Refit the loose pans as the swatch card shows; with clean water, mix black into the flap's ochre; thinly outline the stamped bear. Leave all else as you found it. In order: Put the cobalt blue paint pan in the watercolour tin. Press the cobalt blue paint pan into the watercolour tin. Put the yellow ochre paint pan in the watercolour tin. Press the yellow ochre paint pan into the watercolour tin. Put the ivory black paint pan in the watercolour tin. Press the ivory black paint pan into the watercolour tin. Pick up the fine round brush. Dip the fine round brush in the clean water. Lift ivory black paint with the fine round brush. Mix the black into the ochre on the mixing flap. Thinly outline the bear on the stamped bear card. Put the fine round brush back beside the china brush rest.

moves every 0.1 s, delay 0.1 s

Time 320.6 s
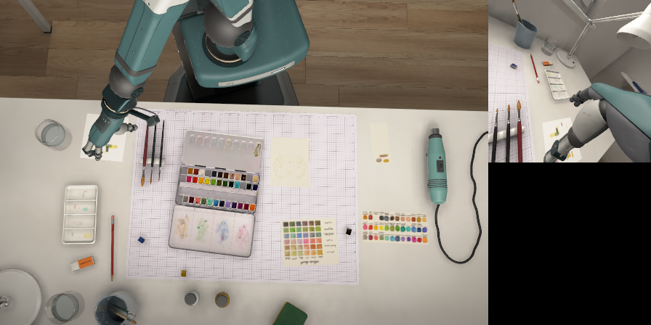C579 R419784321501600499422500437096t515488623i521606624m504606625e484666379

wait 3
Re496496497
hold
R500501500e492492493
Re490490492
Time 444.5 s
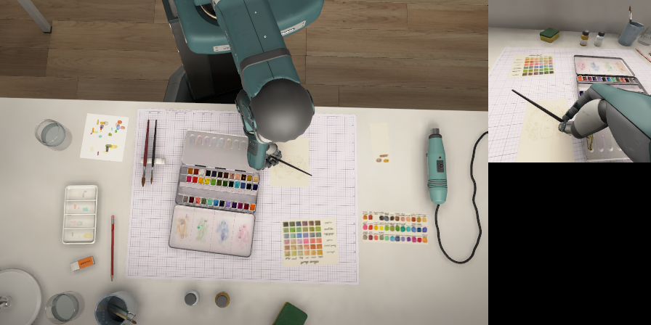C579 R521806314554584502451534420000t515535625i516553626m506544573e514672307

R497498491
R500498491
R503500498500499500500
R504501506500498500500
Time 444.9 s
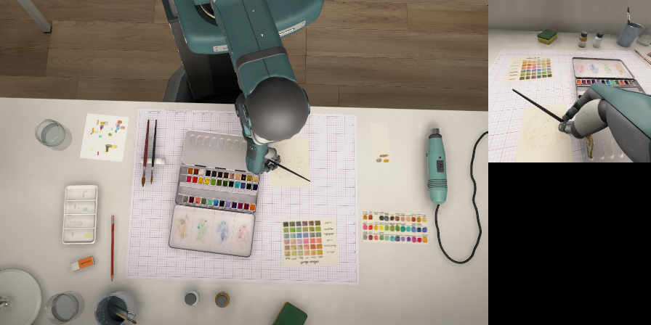C579 R521806311554584501449534421000t515535625i516553626m506544573e512670307

R502501510
R500501509
R497500502500501500500
R496499494500502500500
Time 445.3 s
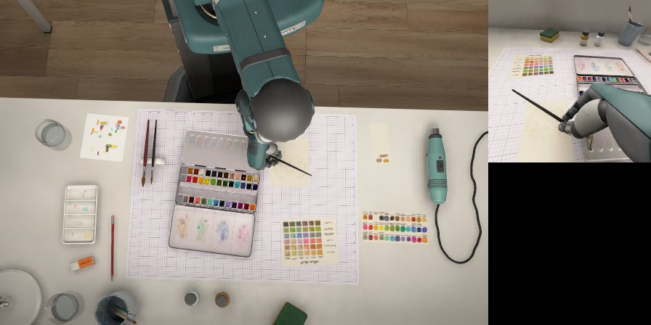C579 R521806314555584502451534420000t515535625i516553626m506544573e514672307

R498499490
R500499491
R503499498500499500500
R504501506500498500500
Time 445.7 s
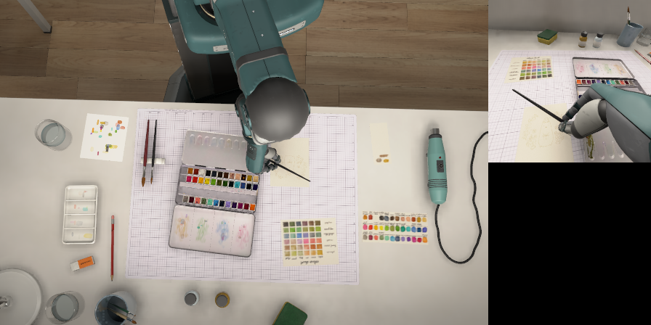C579 R521806311554584501449534421000t515535625i516553626m506544573e512670307

R502502510
R499501509
R497500502500501500500
R496499494500502500500
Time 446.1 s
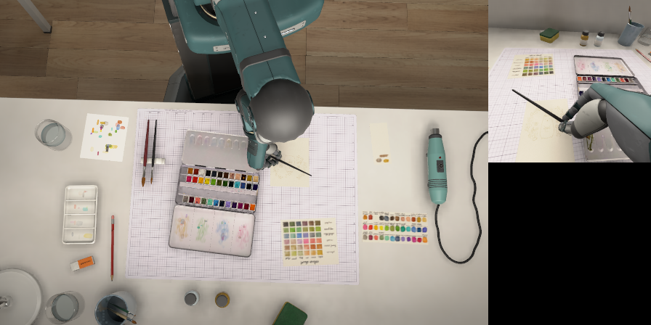C579 R521806314554584502451534420000t515535625i516553626m506544573e514672307

R498498490
R501498491
R503500498500499500500
R504501506500498500500
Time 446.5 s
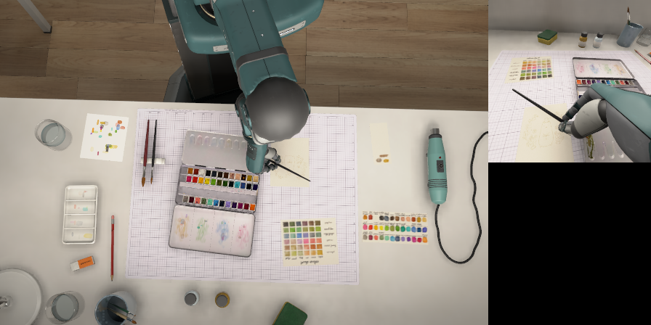C579 R521806310555584501450534421000t515535625i516553626m506544573e512670307

R502502510
R499501509
R497500502500501500500
R496499494500502500500
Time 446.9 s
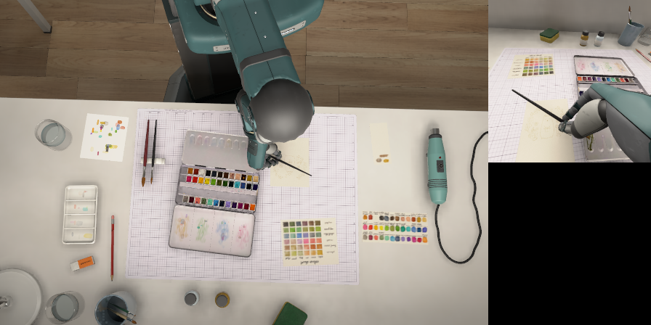C579 R521806314555584502451534420000t515535625i516553626m506544573e514672307

R498498490
R500498491
R503500498500499500500
R504501506500498500500
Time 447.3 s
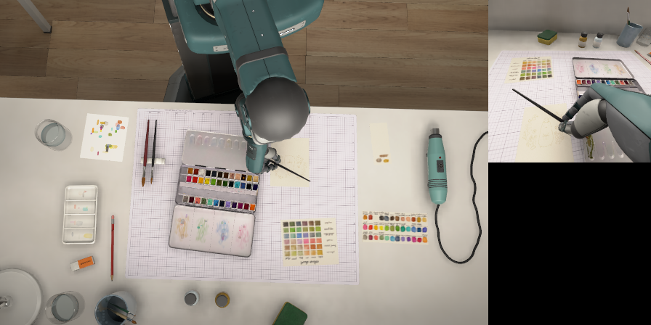C579 R521806310555584501450534421000t515535625i516553626m506544573e512670307

R502502510
R499502509
R497500502500501500500
R496499494500502500500
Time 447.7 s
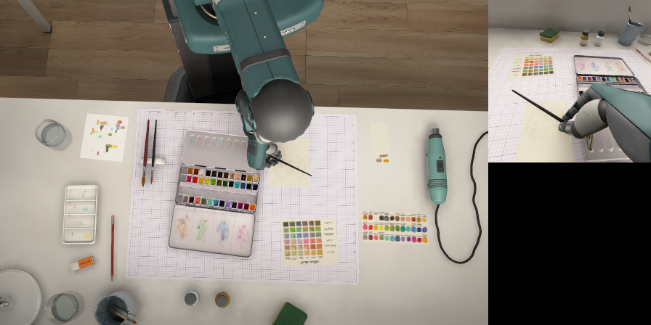C579 R521806314555584502451534420000t515535625i516553626m506544573e514672307

R498498490
R500498491
R503499498500499500500
R504501506500498500500
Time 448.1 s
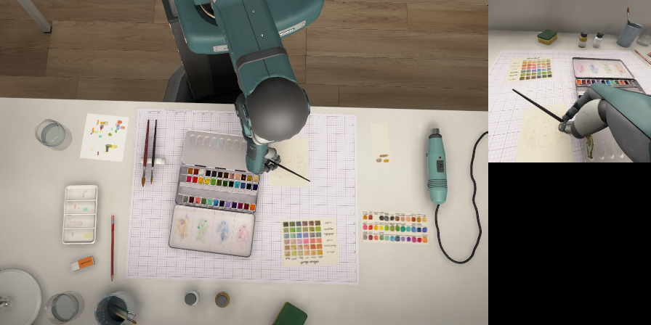C579 R521806311555584501449534421000t515535625i516553626m506544573e512670307

R502502510
R499502509
R497500502500501500500
R496499494500502500500
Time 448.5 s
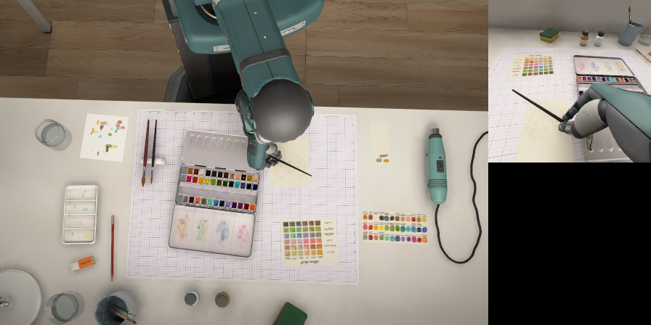C579 R521806314555584502451534420000t515535625i516553626m506544573e514672307

R498498491
R500498491
R501494495
R500491499
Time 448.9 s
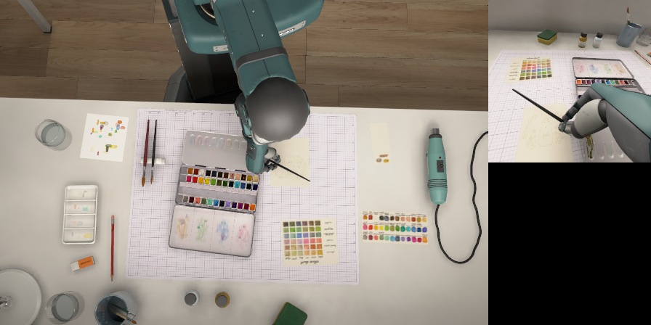C579 R521805310555584501449534421000t515535625i516553626m506544573e512670307

hold
hold
R500500500
hold
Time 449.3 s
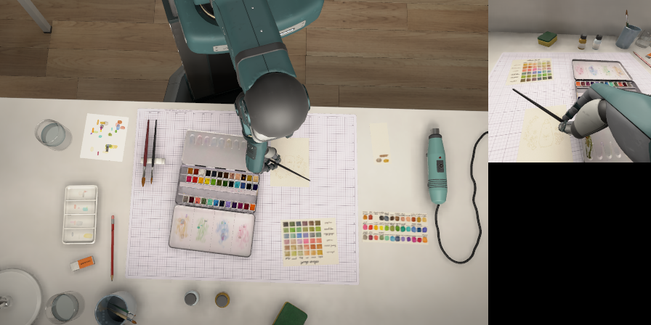C579 R521803310554584501449534421000t515535625i516553626m506544573e512668308

R500499500
R501494500499499500500
R504490501498496501500
R509493501495491502500
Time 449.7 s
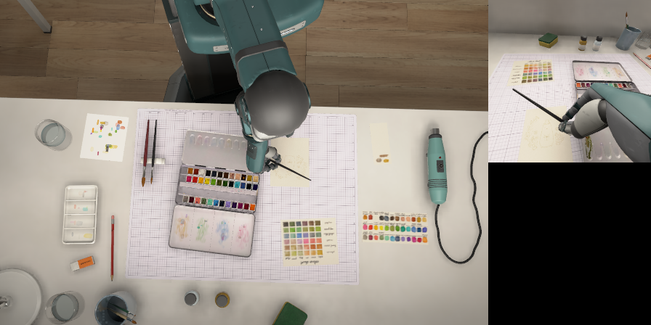C579 R521802311554584501450533420000t515535625i516553626m506544573e512667308

R514499500493488503500
R518502501492486503500
R519502501490484503500
R519502502490484503500
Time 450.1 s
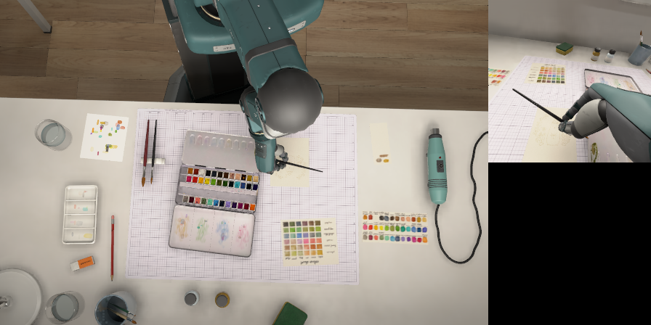C579 R527801311550586502466522409000t515535625i516553626m506544573e517667309

R519502502490485503500
R519502502490484504500
R519502502489484504500
R519502502489485503500
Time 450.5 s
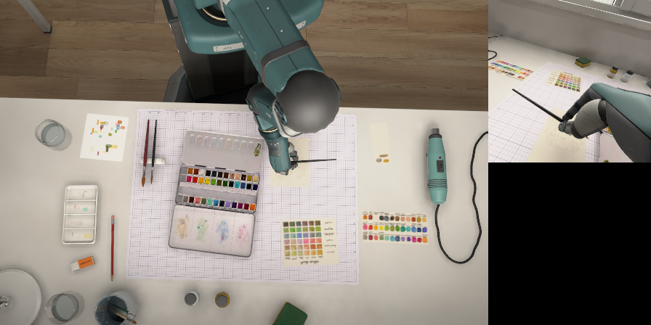C579 R535802311545590500488505401000t515535625i516553626m506544573e525672311

R519502502489486503500
R518503503490487503500
R516504502491489502500
R510509502494493501500
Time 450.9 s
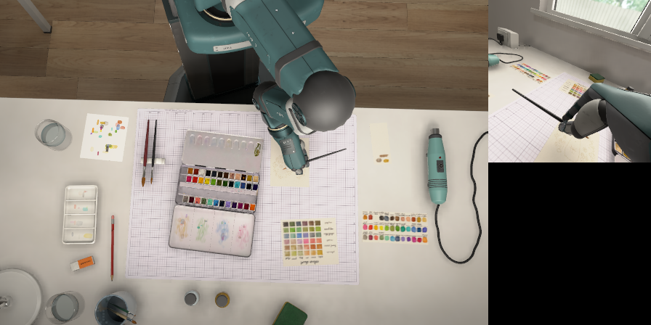C579 R542803312541591494509490401000t515535625i516553626m506544573e532678313

R505512501497496501500
R502509500
hold
hold
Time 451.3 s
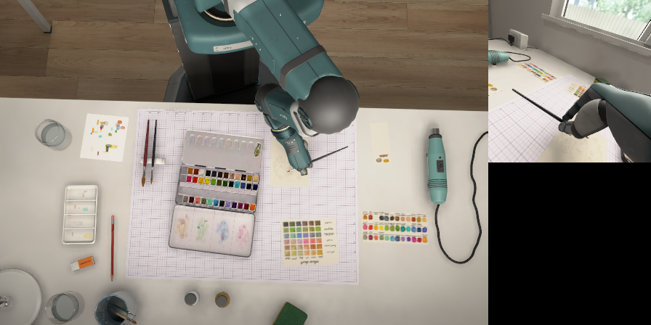C579 R544807312540591492514485402000t515535625i516553626m506544573e535684313

hold
R500502501500501499500
R501505502500501498500
R501505501
R500503501
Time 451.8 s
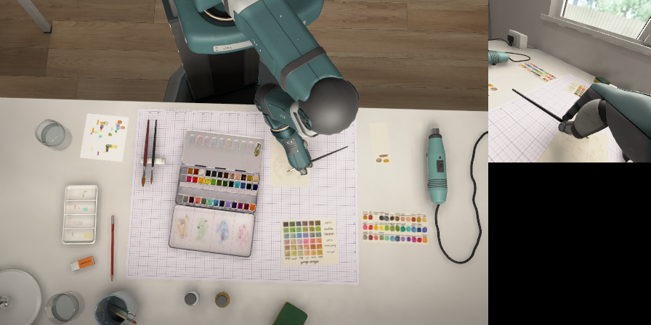C579 R544808313541591492513485402000t515535625i516553626m506544573e535685313

R499502502
R499501504
R499500506500499500500
R498500507
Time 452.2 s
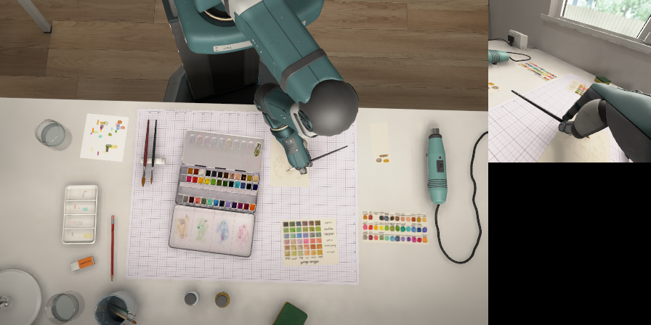C579 R544809313541591492513485402000t515535625i516553626m506544573e535687313

R498500508
R498500508500499500500
R499500508
R499500508500499500500
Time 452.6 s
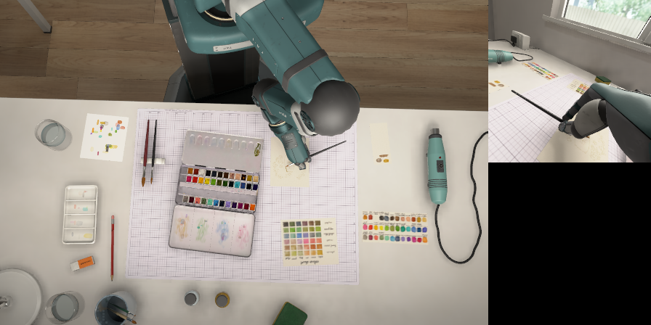C579 R544809316541591492514485402000t515535625i516553626m506544573e536689314

R499500508500499500500
R499500508500499500500
R499500508500499500500
R499500507500499500500
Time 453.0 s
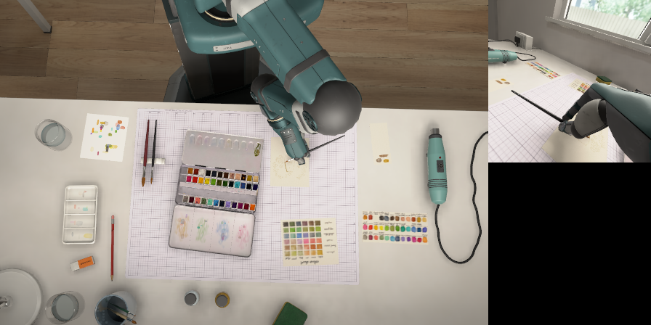C579 R543809320541591493516485402000t515535625i516553626m506544573e538690314

R500500506500499500500
R501500506500498500500
R502500506
R502500505500498500500
